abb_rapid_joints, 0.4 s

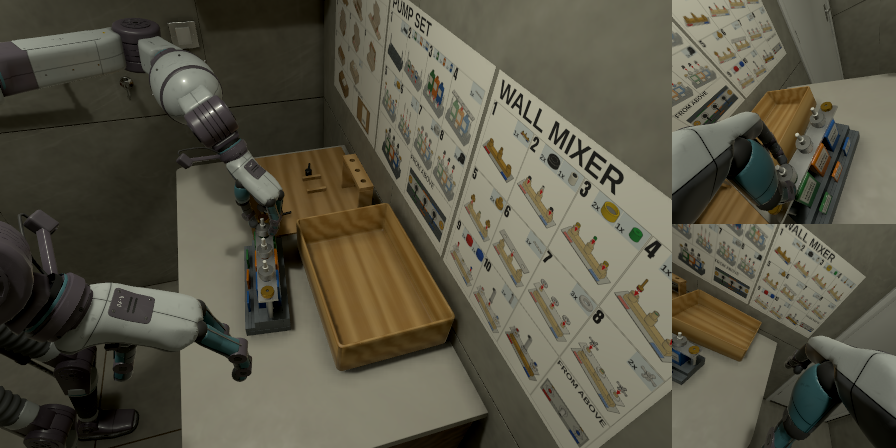R joints 61 60 -17 125 60 -99 38, 612 -354 1210, 1 0 -100, 100 0 1, 119, tips 21 -14 152, 30 130 154, 6 130 154. L joints 100 48 -88 112 62 -59 40, 693 78 1038, -2 -1 -100, -85 52 1, 16, tips 22 -33 153, 23 -84 156, 9 -55 80. Torso joints 514. Camera 765 -637 1711, 10 72 -69, 99 -11 2
T_ROB_R: MoveAbsJ [61.3,60.4,-16.6,124.6,60.4,-99.0,38.2], vmax, fine, tool0;
T_ROB_R: g_MoveTo 119.0;
T_ROB_R: Set_thumb [21.3,-13.7,151.9];
T_ROB_R: Set_index [29.9,129.7,153.6];
T_ROB_R: Set_middle [5.8,130.3,154.5];
T_ROB_L: MoveAbsJ [99.8,47.7,-87.7,112.5,62.0,-58.5,39.8], vmax, fine, tool0;
T_ROB_L: g_MoveTo 16.0;
T_ROB_L: Set_thumb [21.6,-32.7,153.2];
T_ROB_L: Set_index [23.2,-83.6,155.6];
T_ROB_L: Set_middle [8.8,-54.5,79.5];
Set_torso [514.1];

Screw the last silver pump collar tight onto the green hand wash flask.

T_ROB_R: MoveAbsJ [61.3,60.4,-16.6,124.6,60.4,-98.9,38.2], vmax, fine, tool0;
T_ROB_R: Set_thumb [21.2,-13.5,151.9];
T_ROB_R: Set_index [30.0,129.5,153.6];
T_ROB_R: Set_middle [5.7,130.2,154.5];
T_ROB_L: MoveAbsJ [94.2,38.7,-81.7,114.8,43.8,-93.9,88.5], vmax, fine, tool0;
T_ROB_L: g_MoveTo 14.6;
T_ROB_L: Set_thumb [21.2,-35.1,153.3];
T_ROB_L: Set_index [22.6,-81.7,154.7];
T_ROB_L: Set_middle [8.8,-54.5,92.0];
